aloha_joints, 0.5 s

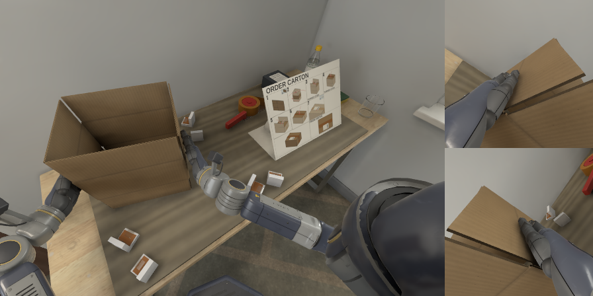R joints 71 25 -113 110 -29 -28 147, 497 7 221, 46 88 -7, 87 -47 -16, 29, tips 56 104 74, 27 143 97, 5 154 102, -18 145 97, -40 123 85. L joints 69 4 -43 102 74 -62 27, 509 186 220, 35 -93 -8, -92 -36 16, 29, tips 55 -104 74, 27 -143 97, 5 -153 102, -17 -144 98, -40 -123 85. Torso joints 623. Base. Head -20 50. Camera 105 -26 679, 60 -22 -77, -34 -94 0
[1.199, 0.068, -0.754, 1.786, 1.286, -1.078, 0.475, 0.30, 0.055, -0.104, 0.074, 0.027, -0.143, 0.097, 0.005, -0.153, 0.102, -0.017, -0.144, 0.098, -0.040, -0.123, 0.085, 1.244, 0.444, -1.971, 1.923, -0.506, -0.494, 2.573, 0.31, 0.056, 0.104, 0.074, 0.027, 0.143, 0.097, 0.005, 0.154, 0.102, -0.018, 0.145, 0.097, -0.040, 0.123, 0.085, 0.623, 0.000, 0.000, 0.000, -0.350, 0.872]

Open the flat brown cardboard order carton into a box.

[1.218, 0.175, -0.724, 1.708, 1.361, -1.149, 0.485, 0.29, 0.055, -0.104, 0.074, 0.026, -0.143, 0.097, 0.005, -0.151, 0.104, -0.018, -0.144, 0.097, -0.040, -0.123, 0.086, 1.358, 0.568, -2.028, 1.958, -0.370, -0.423, 2.563, 0.28, 0.056, 0.104, 0.074, 0.027, 0.143, 0.098, 0.005, 0.151, 0.104, -0.018, 0.145, 0.098, -0.040, 0.123, 0.085, 0.621, 0.000, 0.000, 0.000, -0.352, 0.872]
